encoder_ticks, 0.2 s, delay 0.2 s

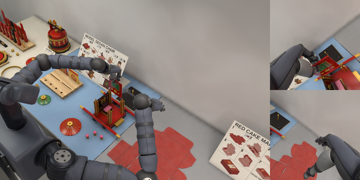R joints 74 59 -45 111 66 -95 40, 540 -300 372, 0 0 -100, 100 0 0, 96, tips 15 -12 123, 21 106 124, 4 106 125, -13 107 122, -28 104 102. L joints 88 20 -80 84 52 -79 61, 654 33 293, 5 0 -100, -100 5 -5, 1, tips 15 -37 124, 24 -53 126, 6 -52 125, -10 -43 56, -22 -41 51. Torso joints 741. Camera -124 -688 1353, 55 41 -73, 64 -77 6
2887,2720,1534,3307,2796,969,2506,96,15,-12,123,21,106,124,4,106,125,-13,107,122,-28,104,102,3053,2276,1135,3006,2643,1146,2747,1,15,-37,124,24,-53,126,6,-52,125,-10,-43,56,-22,-41,51,741

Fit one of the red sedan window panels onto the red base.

2886,2721,1534,3308,2797,969,2506,96,15,-12,123,21,106,124,4,106,125,-13,107,122,-28,104,102,3038,2279,1130,3011,2632,1158,2748,0,16,-47,121,23,-48,123,6,-47,123,-10,-43,56,-21,-41,51,741
